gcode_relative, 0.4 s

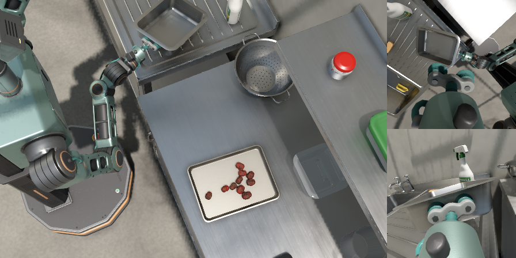R 528 151 138, 93 37 6, 37 -93 1, 0. L 576 126 467, 3 -2 -100, -88 -48 -2, 40. Camera 273 -656 1650, 16 27 -95, 92 -40 4

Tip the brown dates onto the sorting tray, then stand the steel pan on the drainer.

T1 G91 G1 X22.1 Y53.3 Z-21.0 A0.3 B1.6 C3.7 S0.0
